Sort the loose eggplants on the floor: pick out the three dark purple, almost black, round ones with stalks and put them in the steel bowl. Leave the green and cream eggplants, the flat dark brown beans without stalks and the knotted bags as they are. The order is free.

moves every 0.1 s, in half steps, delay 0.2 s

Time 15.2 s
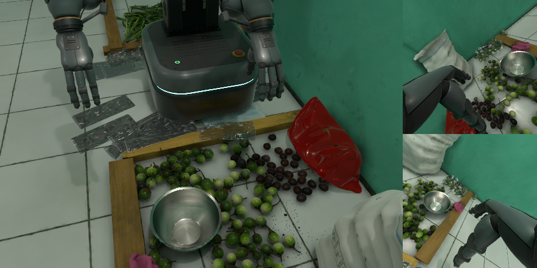C545 R433621419500600501528501404096t517487622i529606624m506607625r482607621e386587522 L541627435499600500472500596096t517513622i529394623m506393625r482393621e556626532

hold
Rm500498500
Rm500481499r501490501
Rm500456486r504458495
Ri500499500m500445464r505437468
Rm500460458r503450449
Rm500483470r501479455
Rr500497477
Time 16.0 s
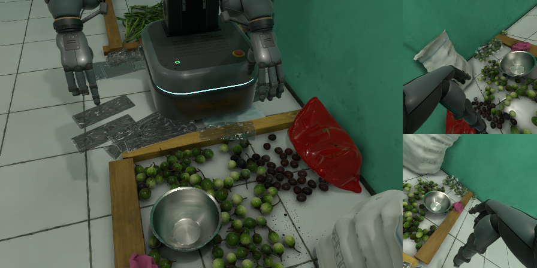C545 R433621419500600501528501404073t517487622i529605624m506548591r487543590e386587522 L541627435499600500472500596096t517513622i529394623m506393625r482393621e556626532

Rm500499494
Ri500499501m500500495
R513504501500502500500t500506502i499489502r500500499 L505490497e511498492
R532514506500506500500t500511502i498484502 L515476493e530496475
R555524511500510500500t500512501i499487500 L526460488e547490462
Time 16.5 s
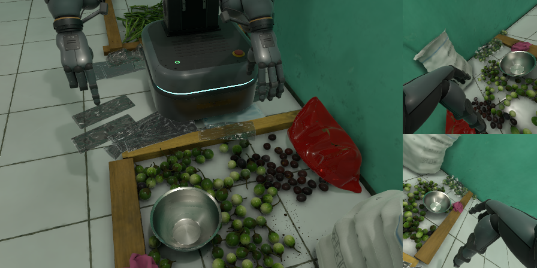C545 R433621419500600501527501404070t517487622i529604624m506544576r487540567e386587522 L541627435499600500472500596096t517513622i529394623m506393625r482393621e556626532

R574532513500514500500t500512500i499491499 L536446484e559482449
R589536514500518500500t500510500i499490500 L543434479e569472441
R597540516500520500500t500512500i499488500 L548428478e581462436
R600542518500520500500t500512500i499488500 L546426478e578456441
R600544518500520498500t500510500i500495500e554564454 L543432479e549462449
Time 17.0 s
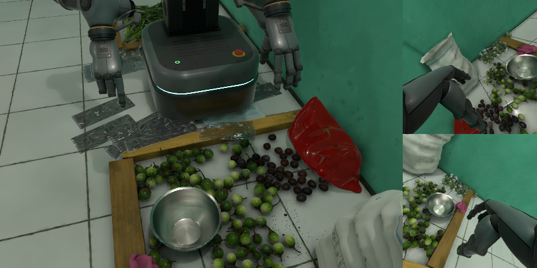C545 R452629423500600501515501401041t517505624i527583625m506544575r487540567e389592516 L550614431499600500472500596096t517513622i529394623m506393625r482393621e569622521

R600544518500518498500t500509500i500496500e567568457 L537442482e522472459
R602544518500518500500t500504499i499491498m500500499r500500499e575564458 L530452486
R602544518500520500500t500498500i500498500m500499500r500500499e581558459 L526460488
R602544518500520500500t500501500m500500501r500501500 L520470490
R602544518500518500500t500510499i499494499m500500499r500500499 L513482495
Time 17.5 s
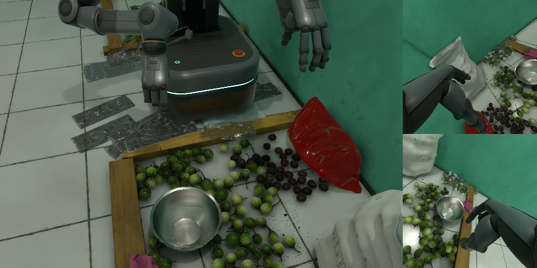C545 R482642428500600500494500400022t517518623i526569624m506544574r487540566e409612501 L561596426499600500472500596096t517513622i529394623m506393625r482393621e581612507

R604542519500518498500t501520496i498482495m500500497r500500497 L504492499
R604542519500520498500t500499500i500503500m500500501r500500501 L500498500
R602544518500520500500m500500502e598524482
R600544518502518500500r500500502e597516484
R600544518502518500500e598510490
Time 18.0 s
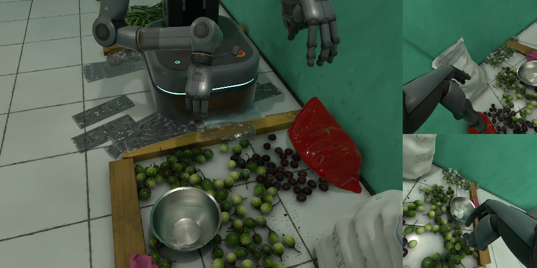C545 R508652432500600500478500402011t517527622i525565624m506544574r487540566e430621496 L563594425499600500472500596096t517513622i529394623m506393625r482393621e581611505

R595546517500518498500t500499500e595506495
R585548515500518498500e585500499
R566550511500512500500
R549550508500506500500
R532548506
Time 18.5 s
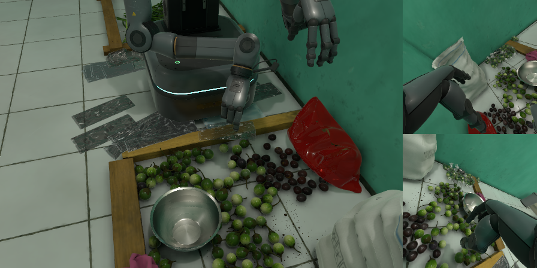C545 R534666437499600500461500408022t517520623i526573625m506544575r487540567e460623493 L563594425499600500472500596096t517513622i529394623m506393625r482393621e581610506

R521540504
R511526502
hold
hold
hold
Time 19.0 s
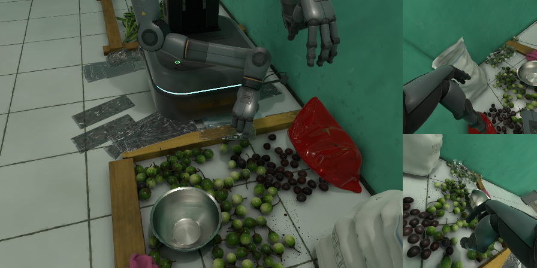C545 R539675438500600500460500408022t517520623i526573625m506544575r487540567e465623494 L563594425499600500472500596096t517513622i529394623m506393625r482393621e581610506

R500502500 L500502500
R500512500e500512498 L500512500e500512500
R500528500e498528498 L500528500e500528500
R498542500e498540498 L500542500e500540502
R500546500e500542500 L500546500e500544502
R500544500e500542500 L500542500e500542500
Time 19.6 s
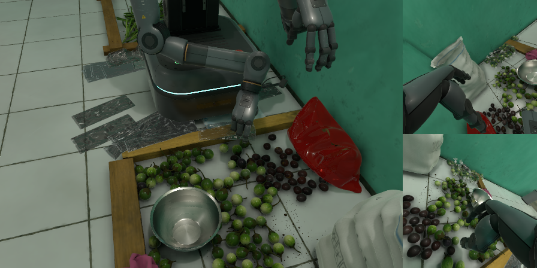C545 R539680438500600500460500408022t517520623i526573625m506544575r487540567e465628494 L563600425499600500472500596096t517513622i529394623m506393625r482393621e581616506

R502532500e500540500 L500532500e499536494
R500514500e500524500 L500514500e499520494
R500502500
hold
L500502500
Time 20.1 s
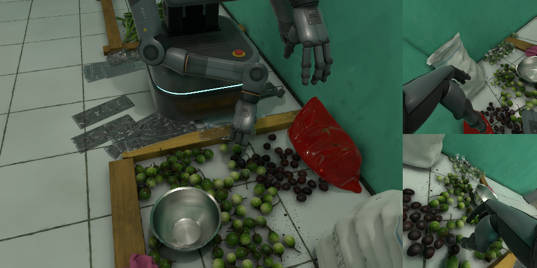C545 R539687438500600500460500408022t517520623i526573625m506544575r487540567e465635494 L563606425499600500472500596096t517513622i529394623m506393625r482393621e581623505

hold
hold
Re490492473
R502500500e480482443
R502498500e479474429
Re483468430
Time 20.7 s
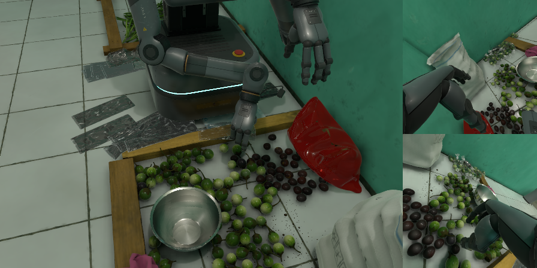C545 R539687438500600500460500408022t517520623i526573625m506544575r487540567e463633488 L563607425499600500472500596096t517513622i529394623m506393625r482393621e581623506

Re488462431
Re492456432
R500500500e497454437
R498514500e500472463
R498532502e503494493
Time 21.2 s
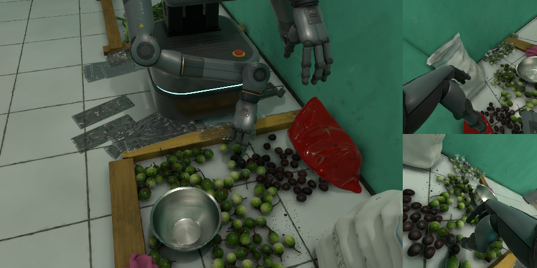C545 R539687438500600500460499408022t517520623i526573625m506544575r487540567e461626473 L563607425499600500472500596096t517513622i529394623m506393625r482393621e581623506

R496548503e506506509
R496558503
R496560501
R498556502500500498500
R498548502
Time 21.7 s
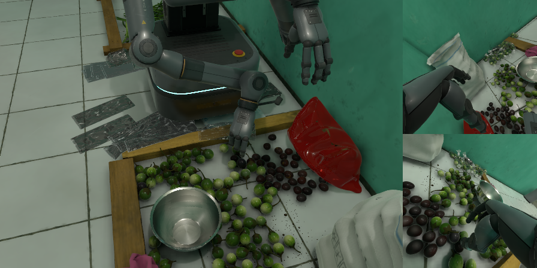C545 R538697438500600500460500408022t517520623i526573625m506544575r487540567e462623470 L563607425499600500472500596096t517513622i529394623m506393625r482393621e581623506

R500540502
R500534500
R500530500
R500526500
R500520500
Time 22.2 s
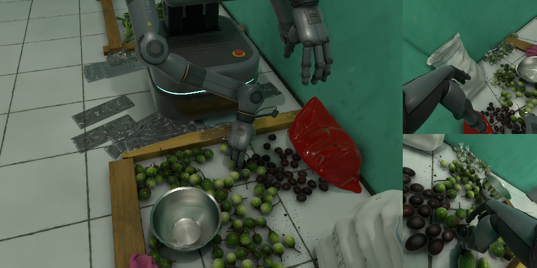C545 R538710439500600500460500408022t517520623i526573625m506544575r487540567e466626474 L563607425499600500472500596096t517513622i529394623m506393625r482393621e581623506

R500514500
R498510500e505498497
hold
hold
R500500500
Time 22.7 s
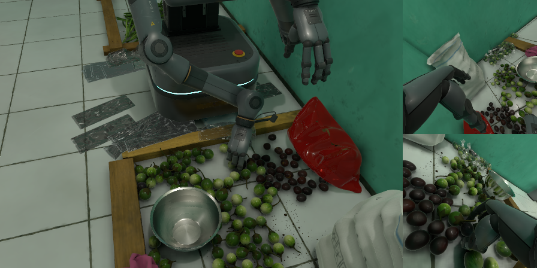C545 R538715439500600500460500408022t517520623i526573625m506544575r487540567e468626476 L563607425499600500472500596096t517513622i529394623m506393625r482393621e581623506

hold
Rt500502500i500499500
Rt500507500i500493500
Rt500512500i499489500
Rt500505500i500494500
Rt500502499i500497499m500500499r500500499
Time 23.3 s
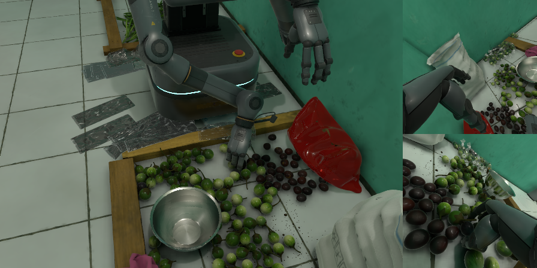C545 R538715439500600500460500408015t517525624i525569625m506544575r487540567e468626476 L563607425499600500472500596096t517513622i529394623m506393625r482393621e581623506

Rt501505498i499494497m500500497r500500497
Rt501509498i499491497
Rt501507499i499494499m500500497r500500497
Rt501505500i500497500m500500497r500500497
Rt501503500m500500497r500500497
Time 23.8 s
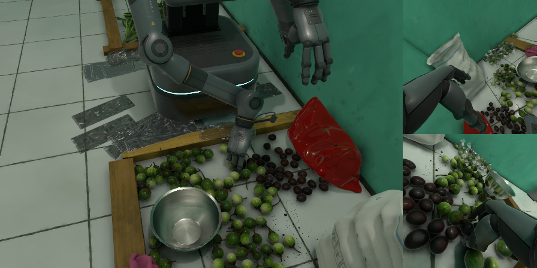C545 R538715439500600500460500408014t516525623i525567624m506544572r487540564e468626476 L563607425499600500472500596096t517513622i529394623m506393625r482393621e581623506

Rm500500497r500500497
R500492498m500500497r500501498
R500484498
R495474495
R490466490
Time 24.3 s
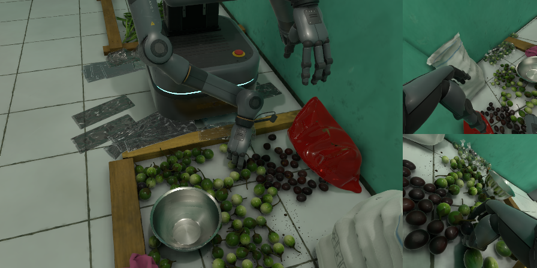C545 R538714439500600500460500408015t517525624i525568625m506544568r487541560e468626475 L563607425499600500472500596096t517513622i529394623m506393625r482393621e581623506

R487460486
R484454483
R484454483
R487458484e475486479
R487464486
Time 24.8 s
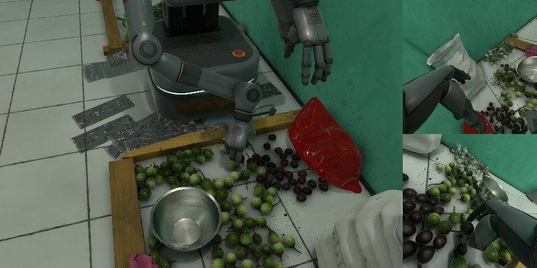C545 R535704435501600500460500408015t517525624i525568625m506544567r487541560e461624471 L563607425499600500472500596096t517513622i529394623m506393625r482393621e581623506

R489470488
R494482493
hold
hold
R492486489
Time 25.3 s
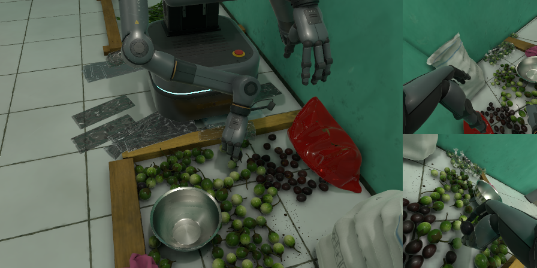C545 R532696432500600500460500408015t517525624i525568625m506544567r487541560e456622468 L563607425499600500472500596096t517513622i529394623m506393625r482393621e581623506

R481470475500498500500
R469464459500494500500
R458468445500494500500
R447480431500494500500e452470475
R439490421500492500500e450468476
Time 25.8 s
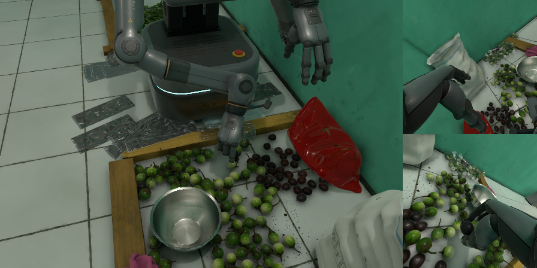C545 R526690424500600500463500407015t517525624i525568625m506544567r487541560e448619464 L563607425499600500472500596096t517513622i529394623m506393625r482393621e581623506

R436496417500492500500e453470481
R436498417500494500500e458472484
R436498417500494500500
R436500417500492500500
R436500417498492500500
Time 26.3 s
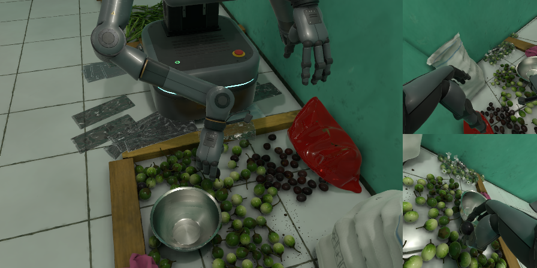C545 R510688404500600500468500405015t517525624i525568625m506544567r487541560e439612459 L563607425499600500472500596096t517513622i529394623m506393625r482393621e581623506

R436504419498494500500t502504499
R442524426500496500500t502506499i499495499e496486493
R452546438500496500500i500494498m500500499r500501499
R469562459t501507498i499493498m500501498r500501498
R484572481t501508498i499492498
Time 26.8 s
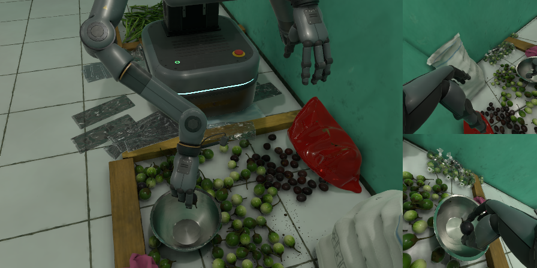C545 R493693382499600501475500403014t517525624i525568625m506544567r487542559e434607457 L563607425499600500472500596096t517513622i529394623m506393625r482393621e581623506

R492568493t501509498i499491498m500500498r500500498
R498558498m500500498
R500544500t501509498
R500532500t502510498i499491498r500501500
R500516500t502508498i499492498
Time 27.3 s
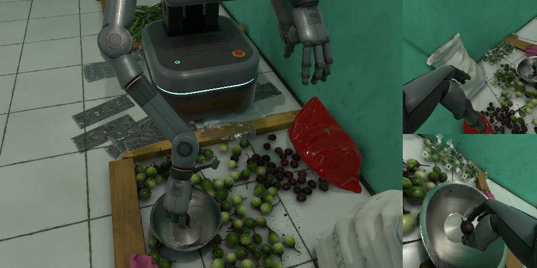C545 R490709379499600501475500403013t517526623i525567624m506545564r487542557e443613459 L563607425499600500472500596096t517513622i529394623m506393625r482393621e581623506

Rt502505499i500495499
R500500500t501503500i499496500m500500502r500499501
Ri500498500m500499503r500499502
Rm500500502
Rt500501499i500499499m500500499r500501500
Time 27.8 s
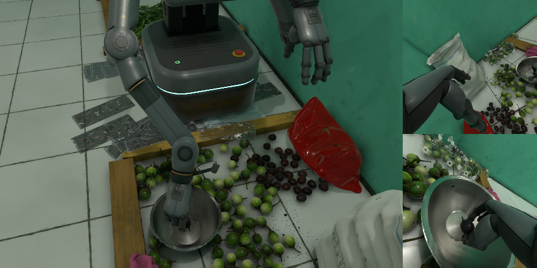C545 R490712378500600500475500403012t518527623i525566625m506545565r487542558e446615461 L563607425499600500472500596096t517513622i529394623m506393625r482393621e581623506

Rt500500499i500500499m500501498r500501498
Rt500499500i500501500
Rt500498500i500502500m500500499r500500499
Rt500498500i500503500
Rt500497500i500503500
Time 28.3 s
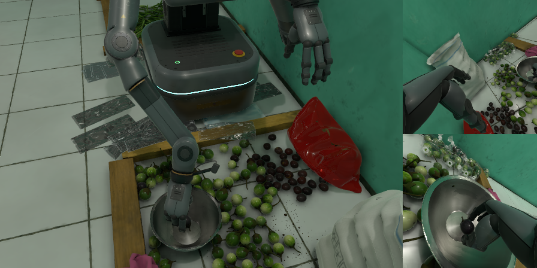C545 R490712378499600500475500403014t517526623i525567624m506545564r486543557e446615461 L563607425499600500472500596096t517513622i529394623m506393625r482393621e581623506

Rt500497500i500503500m500499504r500498504
Rt500497500i500503500m500498507r500499505
Rt500497501m500499507r500499505
Rm500500506r500499505
Rm500501504r500499505
